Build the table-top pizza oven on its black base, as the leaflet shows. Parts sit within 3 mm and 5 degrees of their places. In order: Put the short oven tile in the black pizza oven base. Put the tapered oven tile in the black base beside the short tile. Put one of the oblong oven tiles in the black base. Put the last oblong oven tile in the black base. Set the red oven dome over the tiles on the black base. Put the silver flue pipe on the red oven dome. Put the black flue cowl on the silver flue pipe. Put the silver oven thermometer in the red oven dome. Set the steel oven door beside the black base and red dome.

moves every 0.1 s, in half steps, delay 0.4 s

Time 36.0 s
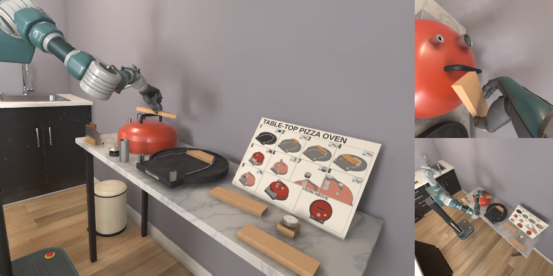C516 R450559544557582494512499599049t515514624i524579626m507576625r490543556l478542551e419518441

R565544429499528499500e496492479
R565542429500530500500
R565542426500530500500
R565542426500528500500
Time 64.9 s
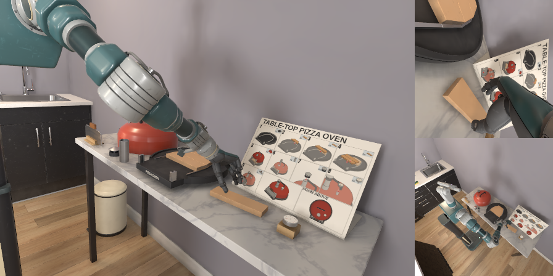C516 R533597437545583468559500580068t515505624i524588626m507588626r490540566l479539560e467517366

R508522492
R506512494
hold
hold
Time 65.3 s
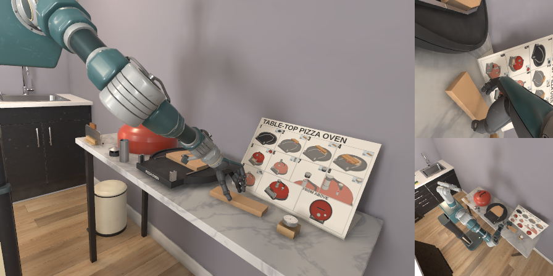C516 R538605434544584467559501581068t515505624i524588626m507588626r490540566l479539560e467520369

Rt500504500i500499500m500497500
Rt500509500i500493500m500492500
Rt500511500i500489500m500488500
Rt500505500m500495500
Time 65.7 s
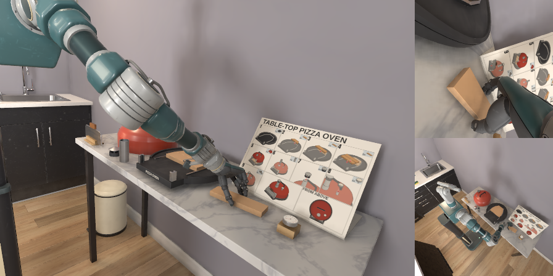C516 R539607434544584467559501581068t515505624i523588626m507588626r490540566l479539560e466521370

Rt500499500i501500500m500499500
Rt501516499i500497500m499493498r500500499l500500499
Rt502533493i500489499m499483495r500500497l500500497
Rt504544486i499480496m499478493
R496498499t503540487r500500497l501500497
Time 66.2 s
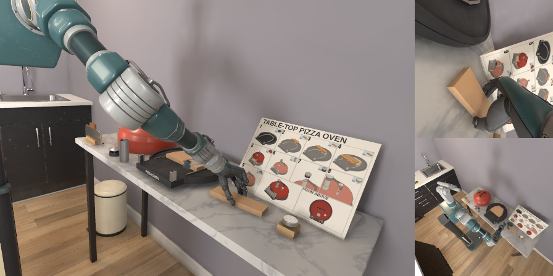C516 R539607434544584468559500581054t515512624i523581626m507580626r490540566l479539560e466521370

R493482499i499478495m499475492r500500497l501501498
R490460501t502534490i499481497m500478494l501501498e513472487
R483440511t500528493i499486498m500482495r500500497l500501498e516464484
R472436520t499522496i500490499m500486497l500500498
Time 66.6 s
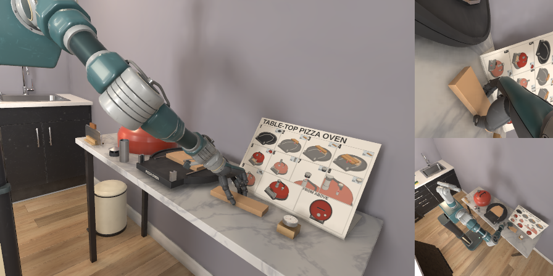C516 R539607434544584467559501581049t516516624i523581626m506580625r490540563l479539557e466521370

R472446520t499516498i500493500m499489498r500501497l500500498
R480460514t499512498i500495500m499491498l500501498
R489478506t498510499i500497500m499492499r500501498l500501498
Rt499512498i500496499r500501498
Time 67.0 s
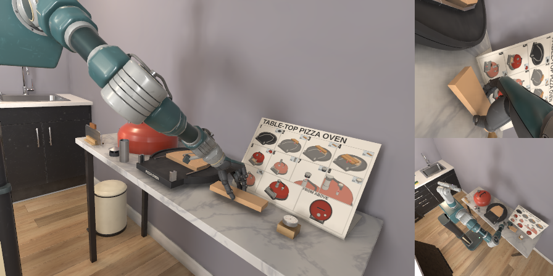C516 R537599435544584467559501581049t516515625i523580625m507579625r490540560l479540554e468515367

Rt499518497i499493499m500489497r500501499l500501499
Rt500525495i499490499m500486496r500502499
R493496504t500528494i499488498m500484495
R476492516499502499500
